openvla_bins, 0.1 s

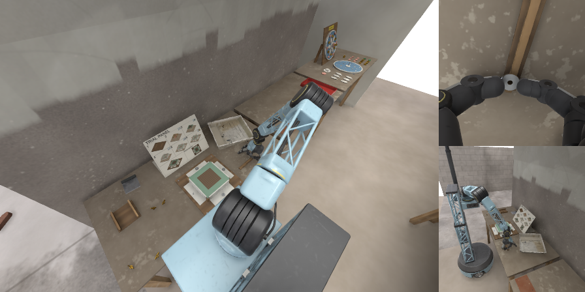R 259 84 1313, -4 61 79, -82 -47 33, 14, tips 0 -21 158, 30 107 170, 0 16 160, -30 105 171. Base. Head -43 50. Camera 1081, 0 -64 -77

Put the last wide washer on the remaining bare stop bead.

124 122 117 128 128 128 0 128 128 128 128 126 129 128 128 128 128 128 128 128 128 128 128 128
